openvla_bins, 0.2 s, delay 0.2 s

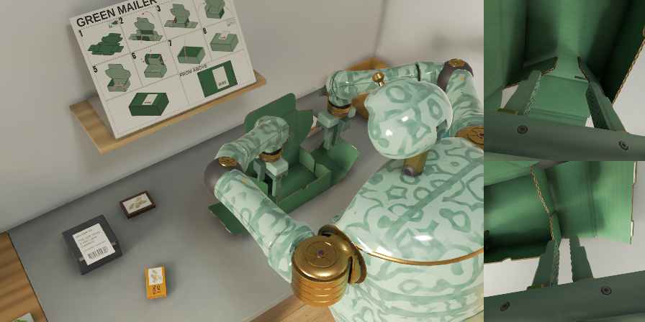R 264 -53 1595, -6 75 66, 79 -37 49, 15. L 77 68 1554, 0 71 71, 58 57 -58, 59. Base. Camera 1982, -2 -71 -70

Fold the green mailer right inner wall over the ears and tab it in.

153 116 153 109 110 148 23 128 128 128 128 128 128 139 128 128 128
